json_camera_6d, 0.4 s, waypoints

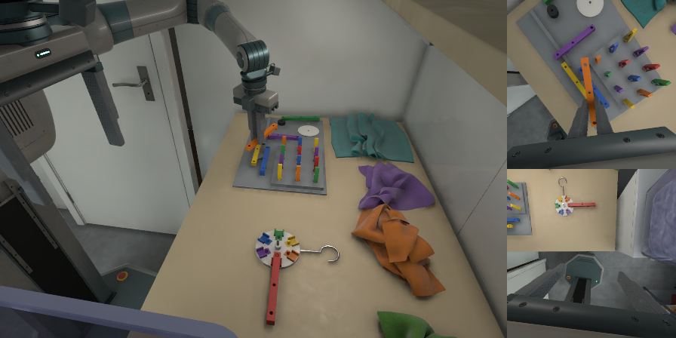R -245 -9 402, 2 79 62, -32 59 -74, 128. L 13 -97 900, 6 75 66, 80 36 -48, 15. Base. Camera 592, -3 -79 -62
{"right": {"position": [-0.245, -0.009, 0.402], "rotation": [0.947, 0.179, -0.266, -0.319, 0.590, -0.741], "gripper": 0.128}, "left": {"position": [0.013, -0.097, 0.900], "rotation": [0.592, -0.558, 0.582, 0.804, 0.357, -0.476], "gripper": 0.015}, "base": [0.000, 0.000, 0.000]}

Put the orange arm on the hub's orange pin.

{"right": {"position": [-0.245, -0.009, 0.402], "rotation": [0.947, 0.178, -0.266, -0.319, 0.591, -0.741], "gripper": 0.128}, "left": {"position": [0.052, -0.008, 0.784], "rotation": [0.942, -0.252, 0.219, 0.329, 0.577, -0.747], "gripper": 0.000}, "base": [0.000, 0.000, 0.000]}
